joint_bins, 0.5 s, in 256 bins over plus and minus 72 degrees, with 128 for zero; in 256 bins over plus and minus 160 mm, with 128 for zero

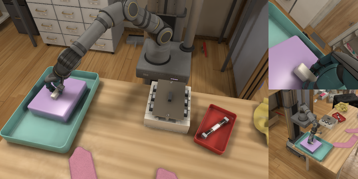R joints 48 42 26 68 -56 67 85, 489 -367 63, 0 0 -100, -7 -100 0, 17, tips 13 25 105, 18 54 105, 4 54 106. Torso joints 407. Base. Camera 941 78 689, -64 -16 -75, -23 97 -1

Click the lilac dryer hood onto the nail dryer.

128 126 129 122 131 134 122 4 128 133 127 128 128 128 129 126 127 128 128 128 128
